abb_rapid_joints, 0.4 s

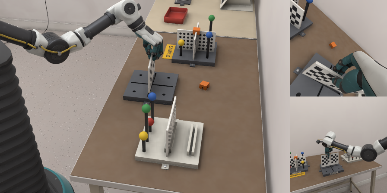R joints 46 3 61 -26 -84 46, 626 -333 148, -6 0 -100, 63 -78 -3, 0, tips 16 37 124, 28 51 124, 8 53 125, -10 35 62, -21 39 55. Torso joints 431. Base. Camera -172 -1318 901, 48 63 -60, 78 -62 -3
MoveAbsJ [45.7,2.5,60.9,-26.0,-84.3,46.2], vmax, fine, tool0;
g_MoveTo 0.0;
Set_thumb [16.3,37.1,124.1];
Set_index [27.6,50.9,123.9];
Set_middle [8.1,52.6,125.2];
Set_ring [-9.6,35.3,61.8];
Set_little [-20.6,39.0,54.8];
Set_torso [431.0];
Set_base [0.0,0.0,0.0];

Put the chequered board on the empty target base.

MoveAbsJ [48.2,1.1,52.9,-31.6,-83.6,51.0], vmax, fine, tool0;
Set_thumb [19.3,69.9,107.4];
Set_index [20.0,37.3,116.7];
Set_middle [5.0,37.0,116.3];
Set_ring [-9.9,36.0,61.4];
Set_little [-20.1,39.1,54.8];
Set_base [0.0,-0.1,0.0];
